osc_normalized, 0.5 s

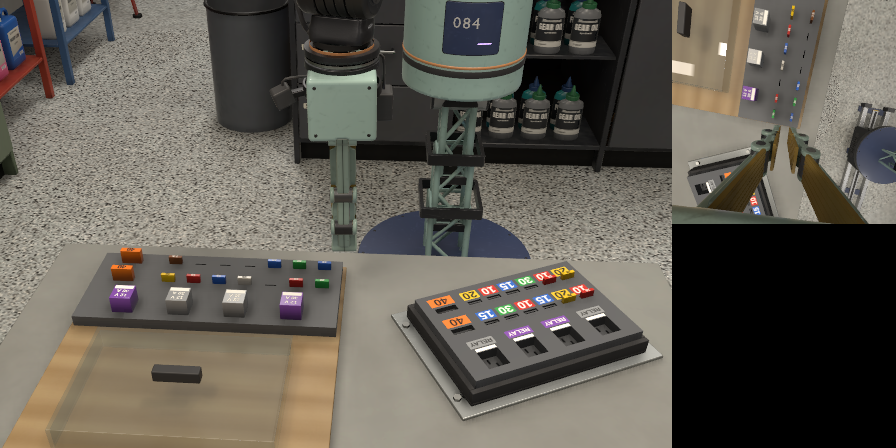R 893 -241 101, 0 1 -100, -100 -5 0, 16. Base. Camera 1729 -198 659, -84 -5 -55, -6 100 0

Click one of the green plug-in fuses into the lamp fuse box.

[-0.066, -0.350, -0.174, 0.001, -0.004, -0.080, 0.82, 0.000, 0.000, 0.000]
